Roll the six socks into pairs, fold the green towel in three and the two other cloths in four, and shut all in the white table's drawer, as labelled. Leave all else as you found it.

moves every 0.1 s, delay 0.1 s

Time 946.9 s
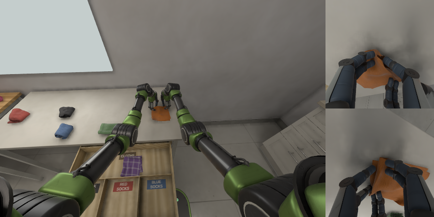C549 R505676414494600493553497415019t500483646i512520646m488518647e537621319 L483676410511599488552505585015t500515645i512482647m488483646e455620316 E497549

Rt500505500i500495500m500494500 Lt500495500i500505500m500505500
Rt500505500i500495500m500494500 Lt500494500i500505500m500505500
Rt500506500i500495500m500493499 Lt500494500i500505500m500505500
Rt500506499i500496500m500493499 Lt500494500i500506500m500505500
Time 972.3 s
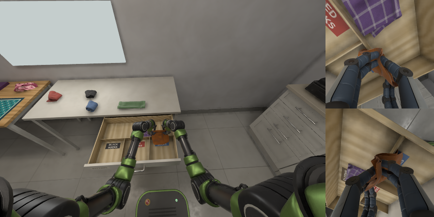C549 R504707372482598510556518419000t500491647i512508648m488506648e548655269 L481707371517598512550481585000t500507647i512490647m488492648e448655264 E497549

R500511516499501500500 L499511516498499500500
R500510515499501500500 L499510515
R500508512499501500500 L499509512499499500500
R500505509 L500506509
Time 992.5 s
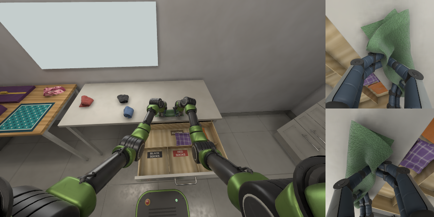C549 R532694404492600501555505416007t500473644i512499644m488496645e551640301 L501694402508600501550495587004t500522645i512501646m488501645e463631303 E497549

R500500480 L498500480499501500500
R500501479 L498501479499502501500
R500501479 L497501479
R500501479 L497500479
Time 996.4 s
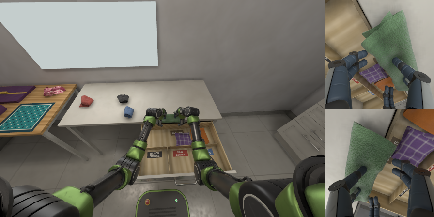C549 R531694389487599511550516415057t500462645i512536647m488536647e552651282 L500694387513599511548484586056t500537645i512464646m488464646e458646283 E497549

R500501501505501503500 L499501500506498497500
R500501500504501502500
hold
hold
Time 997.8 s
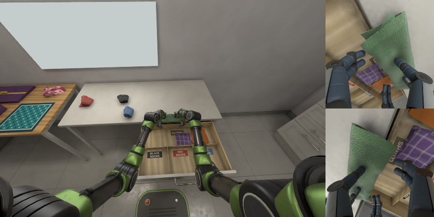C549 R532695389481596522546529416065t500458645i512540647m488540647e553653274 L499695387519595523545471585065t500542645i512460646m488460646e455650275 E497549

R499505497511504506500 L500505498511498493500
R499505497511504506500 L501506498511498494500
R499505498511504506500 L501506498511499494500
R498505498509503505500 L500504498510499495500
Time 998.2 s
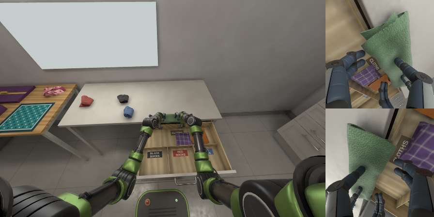C549 R532697389476591535540542418065t500458645i512540647m488540647e554655268 L499697387525590535540457581065t500542645i512460646m488459646e453653269 E497549

R498503498508502504500 L500503498507499496500
R499501499 L499501499
L500501500502499499500
hold
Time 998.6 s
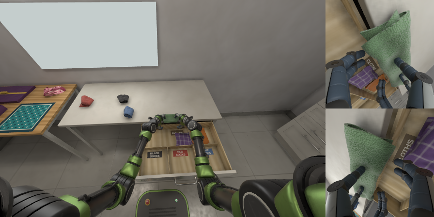C548 R531698389473586542536550421065t500458645i512540647m488540647e554656265 L500698387528586542538450578065t500542645i512460646m488459646e452654267 E497549

R499500499 L500500499
hold
hold
hold
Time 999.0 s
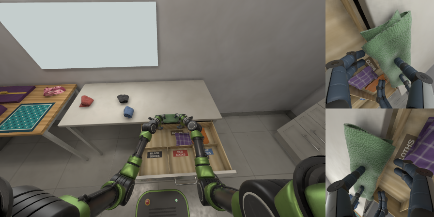C549 R531698389473586543536550421065t500458645i512540647m488540647e554656264 L500698387528586543537449578065t500542645i512460646m488459646e452654267 E497549

R500498500502501501500t500504500i500496500m500496500 L500498500502500499500t500496500i500504500m500504500
R500497501504501502500t500512500i500489500m500489500 L500497501504500498500t500488500i500511500m500511500
R501497503505501503500t500504500i500497500m500497500 L499497502505500497500t500496500i500503500m500503500
R502498504506500503500t500502500i500498500m500498500 L498497502506500497500t500498500i500502500m500502500
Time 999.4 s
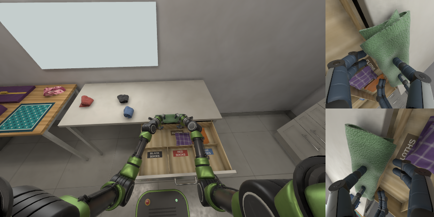C549 R531698389472585545535553422054t500464646i512535647m488535647e554656264 L500698387529585545537447576054t500536645i512465646m488465646e452654266 E497549

R503499505506500503500t500501500i500498500m500498500 L497498502506500497500t500499500i500501500m500501500
R503499506506500503500t500507499i500494499m500494499 L496499503506500497500t500493499i500505499m500505499
R504499506506501503500t500503500i500496500m500496500 L496499503506500497500t500497500i500503500m500503500
R504499506506501502500t500502500i500497500 L496499503506499497500i500501500m500501500
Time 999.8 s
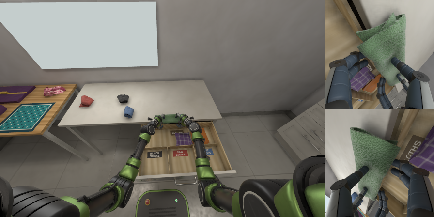C549 R532698391469581550533559426047t500467645i512532647m488532647e554656264 L499698388532580550535441573048t500533645i512468646m488467646e451654265 E497549

R503500504505501502500t500507499i500494499m500494499 L497500501505499497500t500495500i500505500m500504500
R502501503504500502500t500512497i500490498m500490498 L497501501504499498500t500498500i500502500m500503500
Rt500513497i500490498m500490498 L498502500t500496500i500503500
Rt500507499 Lt500501500i500500501
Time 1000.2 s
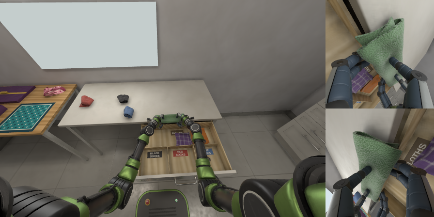C549 R533698393467577555530564429032t500475644i512524646m488525646e555656264 L498698389534576555532436570042t500530645i512471646m488470646e450655264 E497549

Rt500502500i500497500m500497500
R500501499t500500501m500499501
Ri500501501m500500501 Lt500501501
Rt500499501m500501501
hold
Rt500499501
R500499499t500503500i500498500m500498500 Lt500494500i500506500m500504501
R500498498499500499500t500507499i500495499m500495499 L500498499
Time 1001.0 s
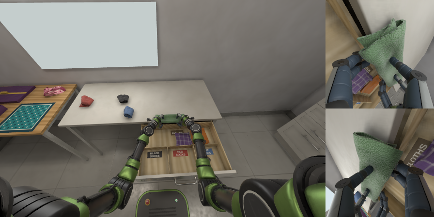C548 R533698393467576555530564430028t500477645i512521646m488521646e555656264 L498698389534576555532435569043t500531646i512470647m488471646e450655264 E497549

R500496497t500512497i500491498m500491498 L500497498499500500500t500494499i500506499m500504500
R499496497498500499500t500512496m500492497 L501497497t500494500i500506500m500506500
R499496496498500499500t500511497i500492498m500493498 L501497497499500501500t500494500i500506500m500506500
R499496496498500499500t500508498i500494499m500495499 L501497497499500501500t500495500i500505500
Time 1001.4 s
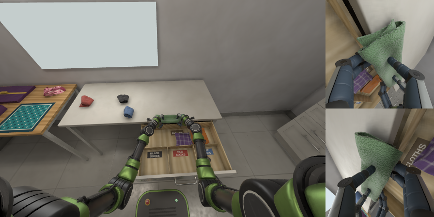C549 R533697393467577555531563429014t500484643i512515645m488514645e555656263 L498698389534577555532436570032t500525646i512477647m488475647e450655264 E497549

R499496496498500499500i500495499 L501497497t500494500i500506500m500505500
R499495497498500499500t500507498i500495499m500495499 L501496497498500501500t500494500i500506500m500506500
R499496497i500494499m500495499 Lt500494500i500506500m500506500
Rt500507498 L500496498t500493500i500506500m500506500
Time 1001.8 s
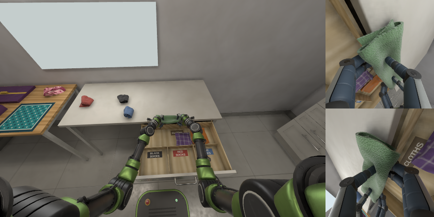C549 R533696392468579553532561428009t500486643i512512645m488512644e554656263 L498697388533578554533437571020t500520646i512483647m488482647e450655263 E497549

Rt500508498m500495499 L500497498499501501500t500493499i500506500m500506500
Rt500508497i500494498 L501496497t500492499i500506500m500506500
Rt500509497m500494498 L501497498499500501500t500492499i500506500m500506500
Ri500493498 L500498498499500500500i500507499m500506499
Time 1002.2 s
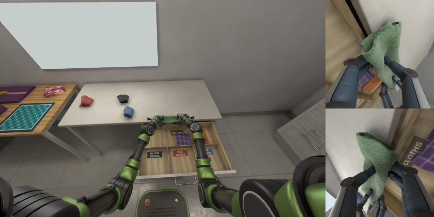C549 R533696391468579552532561427007t500487644i512512645m488511645e554656263 L498696388533579552534439571009t500515646i512489647m488488647e450655263 E497549

Lt500498499i500508499m500507499
Rm500494498 Li500508498m500508499
L500499499i500504498
Lm500508499
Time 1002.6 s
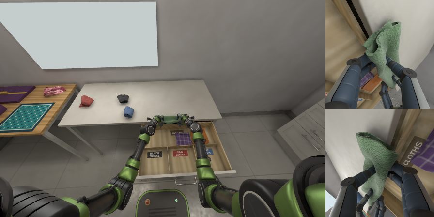C549 R533696391468579552532561427007t500487644i512511645m488511645e554656263 L498696388533579551534439572006t500515647i512493648m488491648e450655263 E497549

Rt500509496 Lt500492497i500505498m500504498
Lt500487495i500510496m500507496
Lt500483493i500513495m500511494
Lt500482492i500513494m500512494
hold
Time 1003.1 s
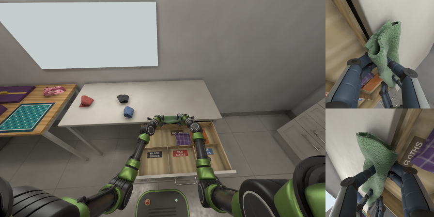C549 R533696391468579552532561427007t500487644i512511645m488511645e554656263 L499696388533579551534439572003t500514646i512494647m488494647e450655263 E497549

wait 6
R500497499 L500497499
R500495499 L500495499
R500493499 L500494498
R500493498m500494498 L500493498
R500493498 L500493498
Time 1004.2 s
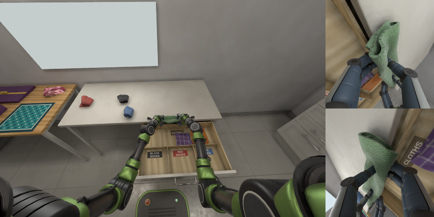C549 R533694391468579552532561427007t500487644i512511645m488511645e554656263 L499694387533579551534439572003t500514646i512494647m488494647e450655263 E497549

R499493498 L500493499
R500493499 L500493498
R500493499 L500493498
hold
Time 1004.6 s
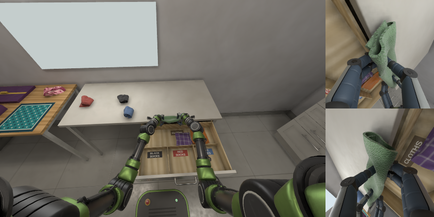C549 R533692391468579552532561427007t500487644i512511645m488511645e554656262 L499692387533579551534439572003t500514646i512494647m488494647e450655263 E497549

L499497499
hold
hold
R499499499
L500499499
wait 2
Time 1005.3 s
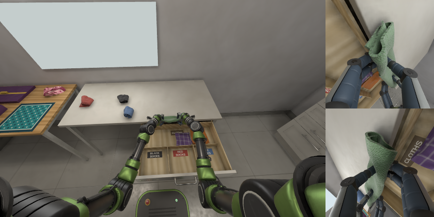C549 R533692391468579552532561427007t500487644i512511645m488511645e554656262 L499691387533579551534439572003t500514646i512495647m488494647e450655263 E497549

R499498494500499499500 L499498495
R498496490 L498496491500499501500
R496494484499498498500 L496495486
R494494480499497498500 L494494482499498502500
R491495479499497498500 L491495480499499502500
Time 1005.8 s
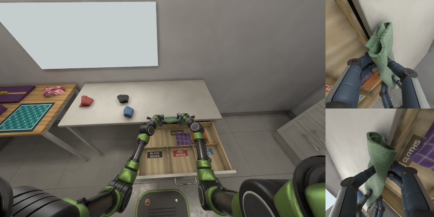C549 R532691388469580551534560427007t500487644i512511645m488511645e554657259 L498691384532580552534440572003t500514646i512495647m488494647e449656259 E497549

R489498479499498498500 L489497480498499502500
R486500481498499498500 L486501482498500502500
R484503483 L484504484498500501500
R482506485498499499500m500494498 L483506486498500501500
